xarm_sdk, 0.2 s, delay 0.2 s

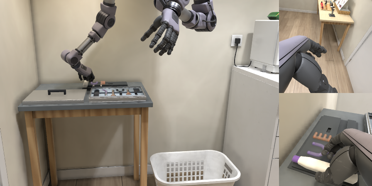R 51 -535 57, -26 -45 -85, -76 64 -10, 40, tips 15 19 124, 23 74 125, 5 75 125, -11 40 66, -27 38 60. L 370 293 369, 50 -43 -75, -49 -86 16, 96, tips 15 12 123, 26 -105 124, 5 -106 125, -16 -106 122, -40 -102 103. Base. Camera 1023 855 439, -71 -65 -28, -68 73 1
right.set_servo_cartesian([50.6, -535.2, 56.8, -173.1, -30.9, -133.7])
right.set_gripper_position(357)
right.move_thumb(15.3, 19.1, 124.3)
right.move_index(22.9, 74.1, 125.3)
right.move_middle(5.0, 74.7, 124.9)
right.move_ring(-11.3, 40.0, 66.3)
right.move_little(-27.0, 37.6, 59.7)
left.set_servo_cartesian([369.5, 292.6, 369.2, 168.1, -39.5, -22.2])
left.set_gripper_position(850)
left.move_thumb(15.0, 12.0, 123.1)
left.move_index(25.9, -105.5, 124.4)
left.move_middle(5.0, -106.2, 125.3)
left.move_ring(-16.1, -106.4, 121.7)
left.move_little(-39.7, -102.0, 103.2)
base.move(0.0, 0.0, 0.0)

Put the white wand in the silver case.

right.set_servo_cartesian([47.8, -538.1, 37.6, -173.3, -29.9, -133.1])
right.set_gripper_position(358)
right.move_thumb(15.3, 18.8, 124.3)
right.move_index(22.9, 74.8, 125.4)
right.move_middle(5.0, 74.8, 125.4)
right.move_ring(-11.3, 40.0, 66.6)
right.move_little(-27.1, 37.6, 60.0)
left.set_servo_cartesian([370.0, 293.2, 369.5, 168.2, -39.5, -22.2])
left.move_index(25.9, -105.4, 124.4)
base.move(0.1, 0.1, 0.0)
